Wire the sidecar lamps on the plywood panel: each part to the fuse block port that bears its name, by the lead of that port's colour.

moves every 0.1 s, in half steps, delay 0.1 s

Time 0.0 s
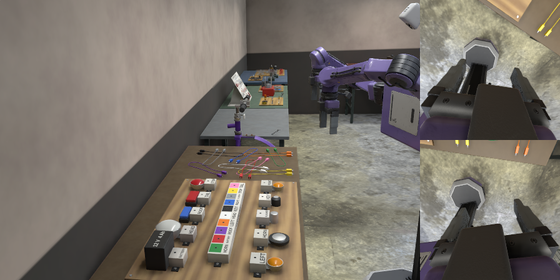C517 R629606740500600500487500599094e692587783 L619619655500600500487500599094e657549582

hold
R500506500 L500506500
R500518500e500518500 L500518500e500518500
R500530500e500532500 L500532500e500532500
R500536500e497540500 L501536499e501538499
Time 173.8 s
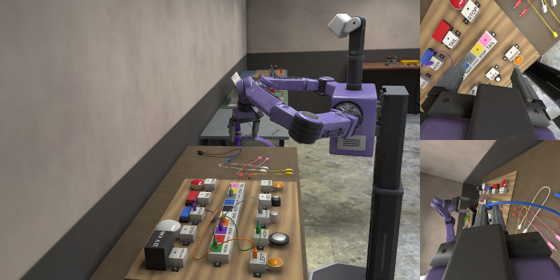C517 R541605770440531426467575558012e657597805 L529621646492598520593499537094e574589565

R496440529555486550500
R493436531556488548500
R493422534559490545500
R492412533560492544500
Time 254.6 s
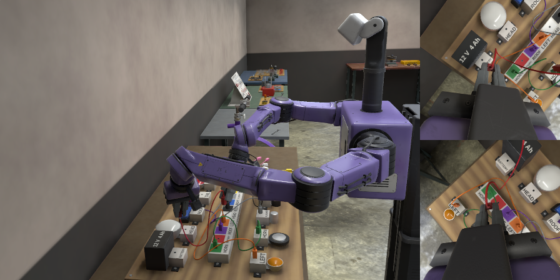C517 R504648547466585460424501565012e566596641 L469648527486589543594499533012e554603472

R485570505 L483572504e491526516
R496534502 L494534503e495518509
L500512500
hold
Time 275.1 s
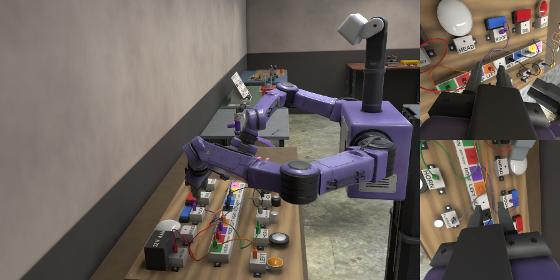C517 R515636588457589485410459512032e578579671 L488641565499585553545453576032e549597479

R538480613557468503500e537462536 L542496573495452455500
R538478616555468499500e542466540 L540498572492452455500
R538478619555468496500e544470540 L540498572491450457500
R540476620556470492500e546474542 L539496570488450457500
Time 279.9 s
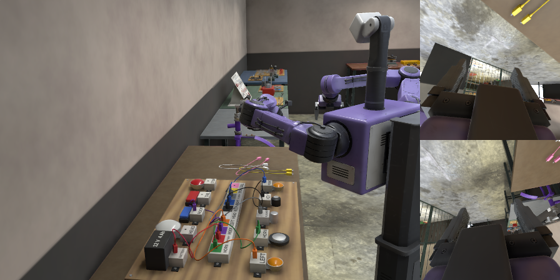C517 R641619709515582555403500526094e719573678 L598638696561579511480503598094e539586614

B500500447
B500500456
B500500466
R496498499 B500500476
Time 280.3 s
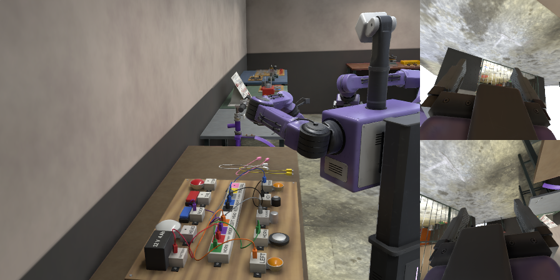C517 R660619707523582553408500540094e732573667 L616638701562579502494503600094e545586627

L496500499 B500500487
R494500500 B503500496
B512500500
B526500501
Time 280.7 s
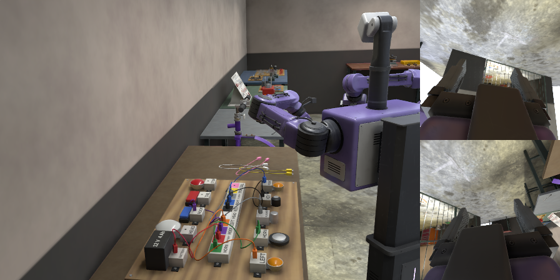C517 R664619707525582552410500543094e733572666 L620637702562579500497502600094e546586630

R497502506 L497502506 B541500500
B552500500
B561500500
B565500501
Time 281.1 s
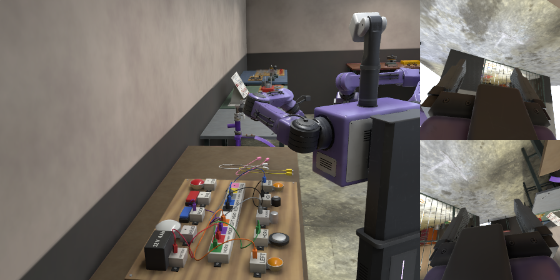C517 R658619723525582552410500543094e726572684 L614637718562579500497502600094e539586648

B567500501
B565500500
B560500500
B551500500
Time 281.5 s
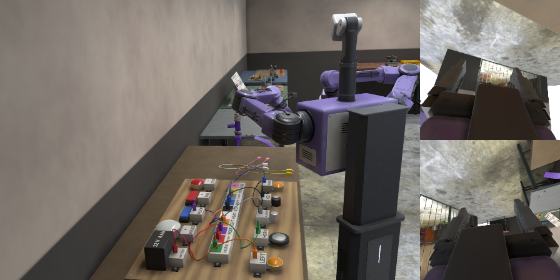C517 R648619748525582552410500543094e716572709 L603638743562578500497503600094e529586673

B539500500
B525500500
B511500501
B502500510
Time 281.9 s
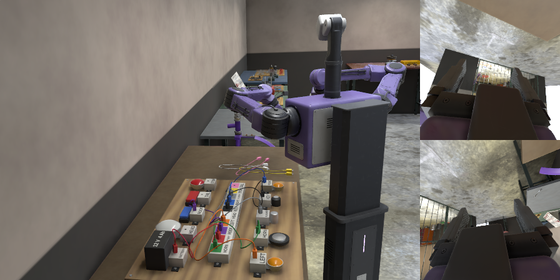C517 R642619762525582551410501543094e712572720 L598638757562578499497503600094e524586683

B499500526
R497498497 L497498497 B499500546
B500500560
L490502502 B500500568
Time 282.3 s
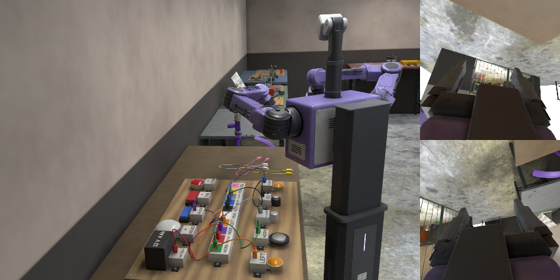C517 R632619762520582554406500535094e701572729 L588637754561579505489502599094e519586672

B500500569
B500500563
B500500550
B500500532
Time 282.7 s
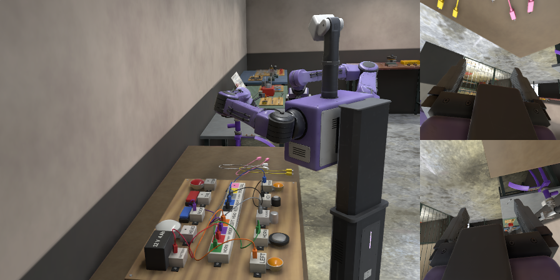C517 R605619762510582557401500517094e681572741 L564637745560578516471502596094e512586654

B500500514
R506502503 L506500503
L506500503
hold
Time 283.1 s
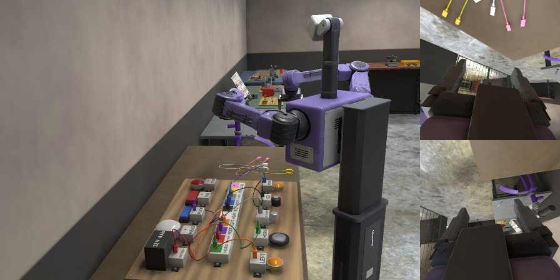C517 R600619761508582557401500513094e679572743 L559638743559578519467503594094e512586651

R499498499
hold
hold
hold
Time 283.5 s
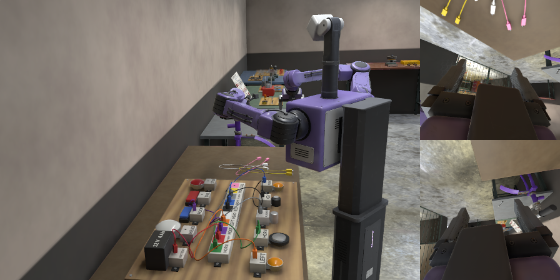C517 R600619761508582557401500513094e679572743 L559638743559578519467503594094e512586651

hold
L501512499500500500460
L503530497501498496460
L508568494506496487460
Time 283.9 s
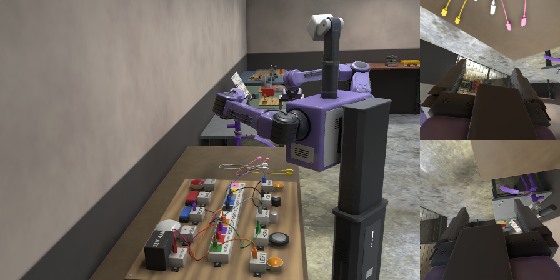C517 R600619761508582557401500513094e679572743 L560639743559578519467503594070e511587651

L514600491513494474468
L518628489517492464500e466618466
L519638491519490458500e477640466
L517642491517492467500e496638472
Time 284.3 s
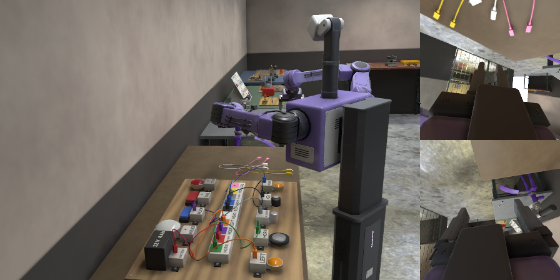C517 R600619761508582557401500513094e679572743 L562656742570566526464501593023e507605647

L514640491512494478500e515616484
L511616494e524584497
L507588495503498497500
L501550501
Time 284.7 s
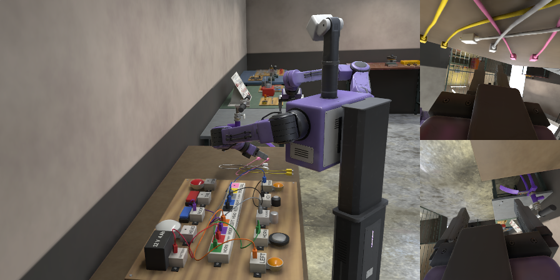C517 R600619761508582557401500513094e679572743 L565680741577554533461501592023e510622645

L499528499
L500510500
L500504500
hold
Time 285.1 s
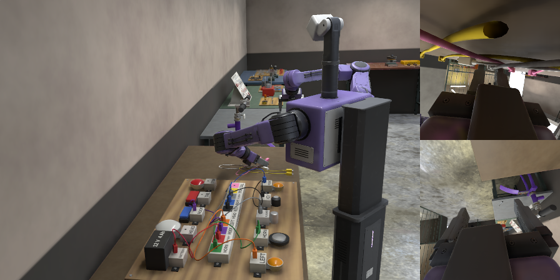C517 R600619761508582557401500513094e679572743 L565685741577554533460500592023e511624645

hold
hold
L500498500500500500477
hold
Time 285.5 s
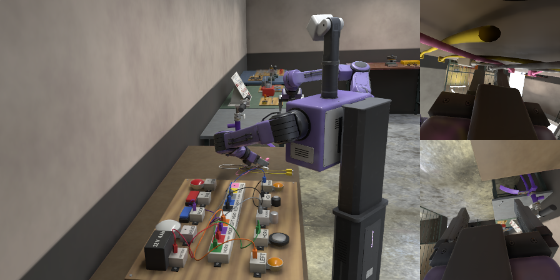C517 R600619761508582557401500513094e679572743 L565685741577554533460500592014e511624646

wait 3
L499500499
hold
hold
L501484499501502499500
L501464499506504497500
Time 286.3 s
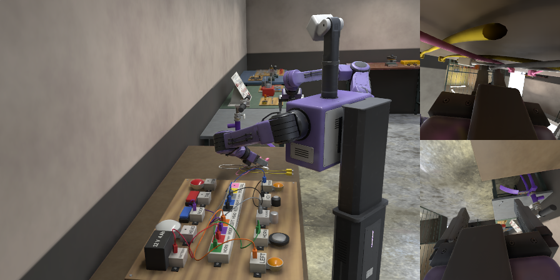C517 R600619761508582557401500513094e679572743 L565685741577554533460500592012e511624645

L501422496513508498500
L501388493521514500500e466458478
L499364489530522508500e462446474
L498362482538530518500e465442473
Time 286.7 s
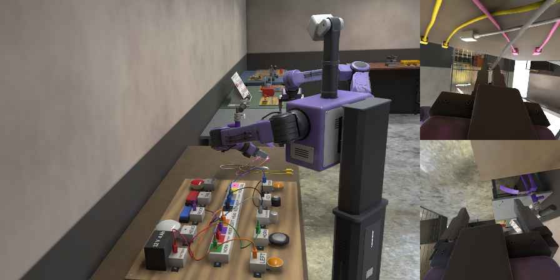C517 R600619761508582557401500513094e679572743 L565667740579551534467489594012e505617642

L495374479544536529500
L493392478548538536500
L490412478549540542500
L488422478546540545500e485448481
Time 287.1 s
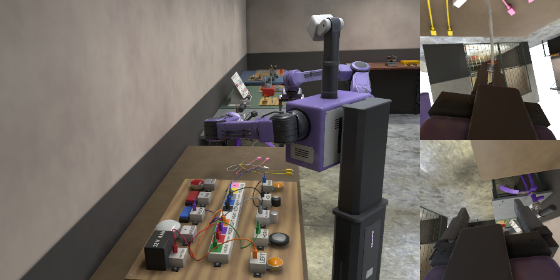C517 R600619761508582557401500513094e679572743 L564647736575558532494458590013e500605638

L482428478545540546500e487450485
L481432480543540547500e489456482
L476434481545538549500
L478432483545538549500
